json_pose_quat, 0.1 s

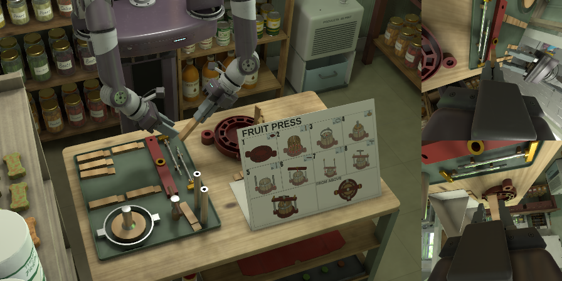R 439 -46 1025, 4 68 -74, -100 1 -5, 32. L 437 48 1047, 3 -66 -75, 7 -75 66, 7. Base. Camera 1648 -334 2173, -68 23 -69, 32 95 1
{"right": {"position": [0.439, -0.046, 1.025], "rotation": [0.273, -0.662, 0.655, 0.240], "gripper": 0.032}, "left": {"position": [0.437, 0.048, 1.047], "rotation": [0.355, 0.934, 0.036, 0.000], "gripper": 0.007}, "base": [0.000, 0.000, 0.000]}

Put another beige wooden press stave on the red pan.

{"right": {"position": [0.457, -0.069, 1.009], "rotation": [0.225, -0.678, 0.671, 0.198]}, "left": {"position": [0.447, 0.077, 1.043], "rotation": [0.263, 0.947, 0.180, -0.037], "gripper": 0.000}}
